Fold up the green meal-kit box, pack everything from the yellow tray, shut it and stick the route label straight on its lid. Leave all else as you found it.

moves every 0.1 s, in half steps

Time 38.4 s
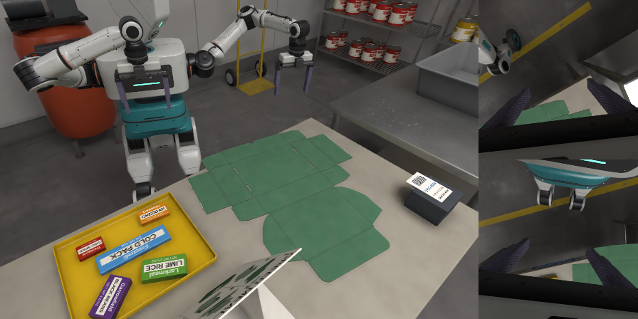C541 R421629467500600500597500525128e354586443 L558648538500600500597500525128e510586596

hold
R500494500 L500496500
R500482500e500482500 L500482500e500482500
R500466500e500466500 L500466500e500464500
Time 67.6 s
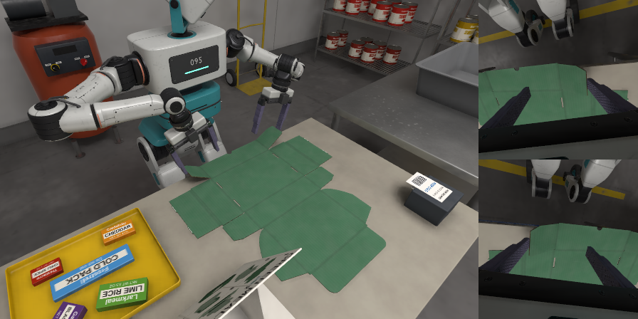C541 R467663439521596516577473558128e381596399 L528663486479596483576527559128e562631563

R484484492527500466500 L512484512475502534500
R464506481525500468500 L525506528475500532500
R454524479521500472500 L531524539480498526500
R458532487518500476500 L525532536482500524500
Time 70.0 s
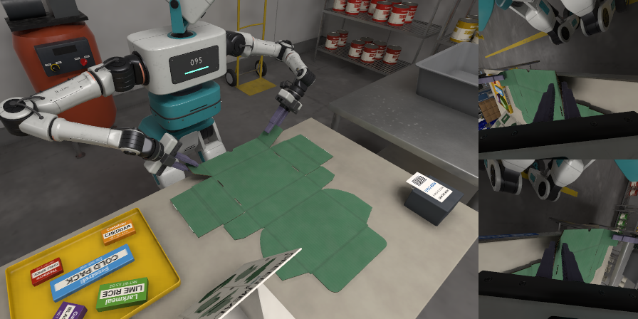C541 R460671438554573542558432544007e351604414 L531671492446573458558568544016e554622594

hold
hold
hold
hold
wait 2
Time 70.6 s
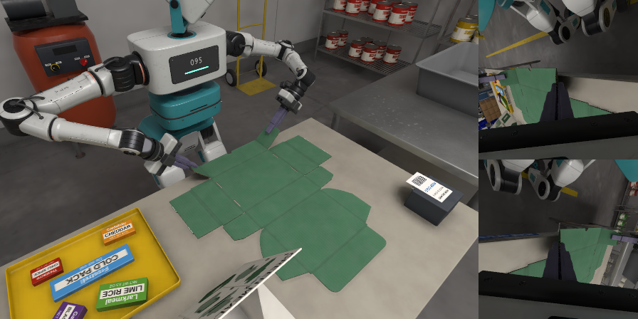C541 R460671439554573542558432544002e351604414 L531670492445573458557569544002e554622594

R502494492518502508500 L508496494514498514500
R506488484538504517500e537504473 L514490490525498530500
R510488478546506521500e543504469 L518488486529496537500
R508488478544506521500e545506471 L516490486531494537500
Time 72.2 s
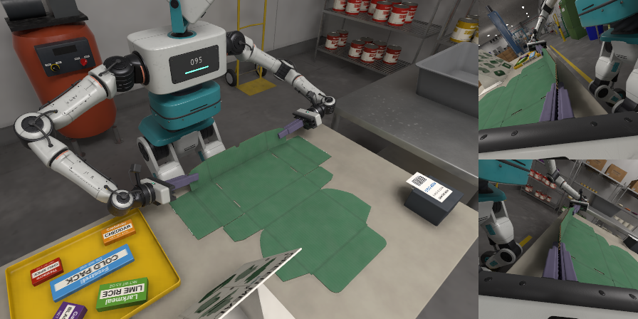C541 R464669425571526566571473435003e360612409 L540669485418525448454526585002e553639580

R490516496519530538500 L498512500542468507500
R492514496517528540500 L498512500544470507500
R494514496517522542500 L498510500546474509500
R496512496519516544500 L498508498546480509500
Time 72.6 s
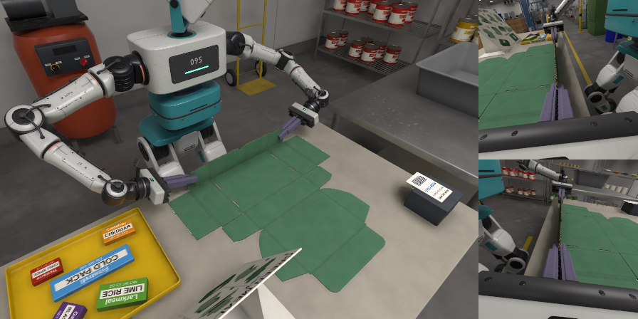C541 R463670424575533557561500421002e354608412 L540671485427534441438500578003e553631588

R496510496523514542500 L498506496546482513500
R498508496527514539500e508488492 L498504494546484519500
R500506496529514539500 L498502494544484521500
R500506494529514539500 L498502492542484521500
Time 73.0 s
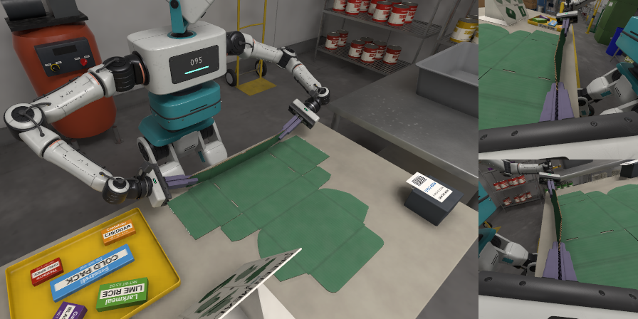C541 R463670423571540558547534419002e356606411 L540671484428541444431467564002e555628587

R502506494529512539500 L498502492542486521500
R504506492529508539500 L498502490544490523500
R504508492529506539500 L500504490544492523500
R506508492529506539500 L500504490544492523500
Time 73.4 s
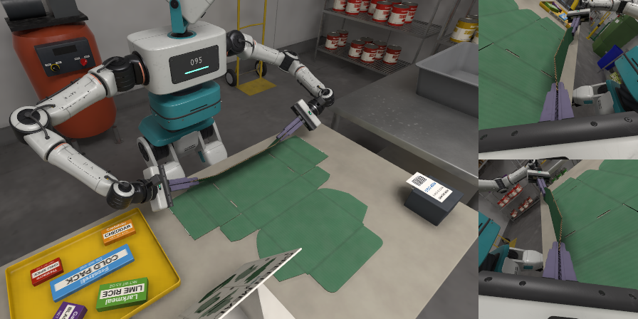C541 R464671421563544564525567430002e361606408 L540671482424545453436434539002e558629581

R506508490529504539500 L502506488544494523500
R506508490527504537500 L502506488540494521500
R504506496516502524500e528492487 L500504494524498512500
R500504502502498508500 L496502500508500502500
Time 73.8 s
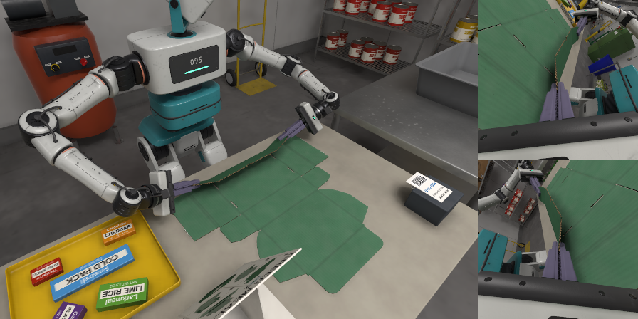C541 R465671419557544569510580441002e369606404 L541671480421545459443421522002e560632574

R496504506486496490500 L492502506486504492500
R492502510473492471500 L490500510468508481500
R490500514465492463500 L490500512458508475500
R490500514463492461500 L490500512455510471500
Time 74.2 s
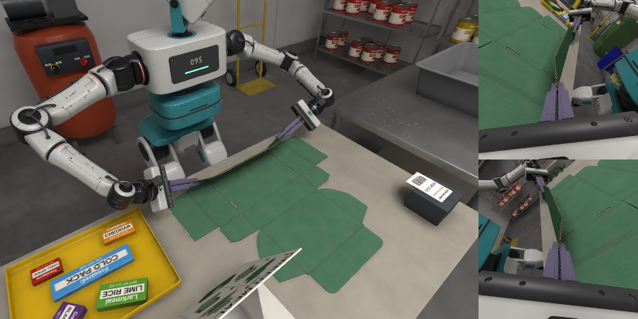C541 R464671420562545564526565429002e362606407 L540671482425545452435435540002e558629581

R492502512463490461500 L490500512455512471500
R492504510463486461500 L492502510456514473500
R494506508463484461500 L494502508456518473500
R494506508463482463500 L494502508457520471500
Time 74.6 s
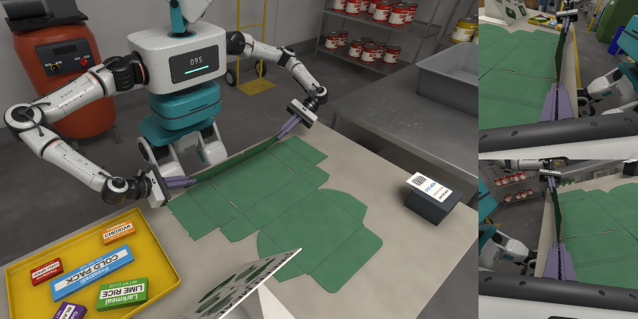C541 R462671422569542558551528419002e356606411 L539671484429542443431472566002e555627588

R496504506465482461500 L494502506456520473500
R496504506467482461500 L494502504458520475500e494506506
R498506506469484469500 L494502504464518475500
R498506504470488479514 L494502504474512476515
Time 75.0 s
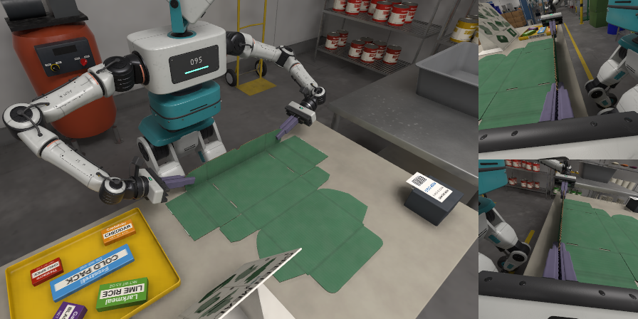C541 R461670423572539558563498423002e354607413 L538671485429540441437503578002e554627591

R498506502480494490508 L496502502486508484508
R500506500
hold
hold
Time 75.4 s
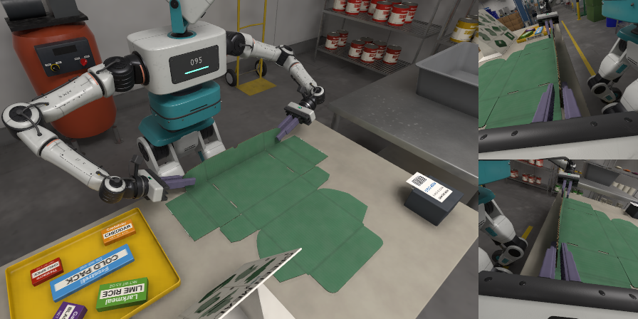C541 R461671423572541556565488425010e353607413 L537671486430541441440512579011e553627592

hold
R500500500496500504500 L500500500502500496500
R500506502482502520500 L500504500516496478500
R500510502467504537500 L500508500531494459500
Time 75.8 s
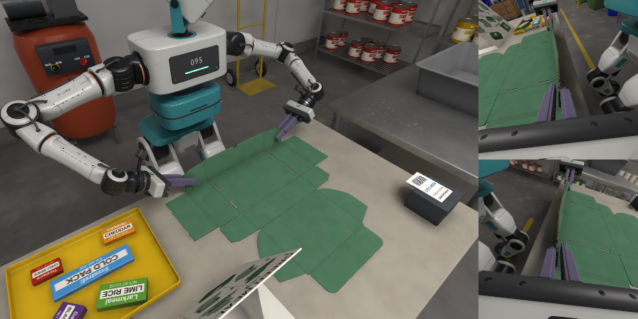C541 R461672424567554551566488426010e352606414 L537672485437554444440512579010e554623592

R500508500459508545500 L500508502537494451500
R498506496457508547500e516478484 L502506502537492451500
R496506494457508549500 L504504502537492451500
R496504492457510551500 L508504502539492449500
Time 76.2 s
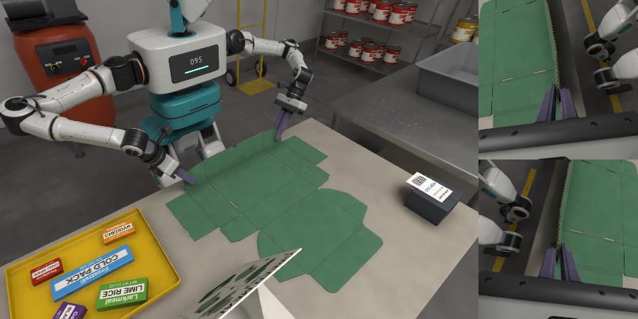C541 R460673424547584529566488426010e355601411 L537673486462583460441512580010e558619588

R496502490457510551500 L510504504541490447500
R494500490455510549500e621464444 L510500504541490447500
R492498492455510549500e645458451 L510498504541490447500
R492494492457510549500e661462467 L508496506539492449500e519506354
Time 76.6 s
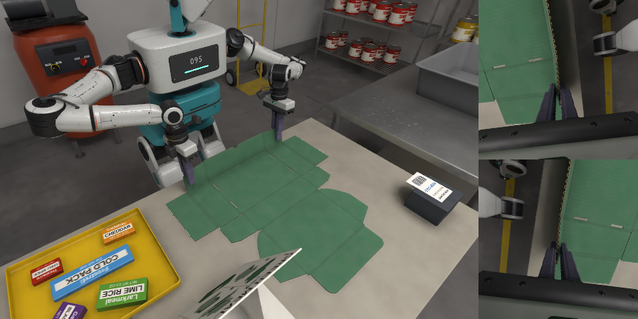C541 R459673422507599490565488425010e381594399 L539673487508599491440512579010e563629562

R496496494471506533500e614476486 L506494504527494464500e514486402
R498498498490502512500
L500500502502500498500
hold
